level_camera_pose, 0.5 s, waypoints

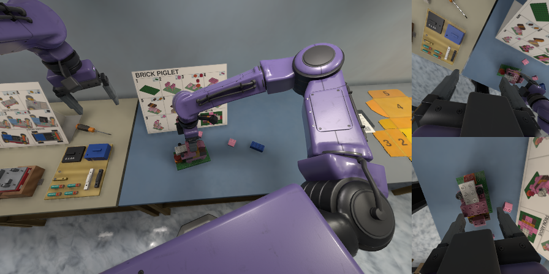R -60 567 346, 0 100 0, -24 0 97, 73. L -329 355 346, 0 100 0, 92 0 38, 94. Base. Camera 695, 0 84 54, 100 0 0
R485642336500600500476500597073 L418589337500600500592500538094 B500500500

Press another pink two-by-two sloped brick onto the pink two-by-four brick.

R492648360500600500521500598073
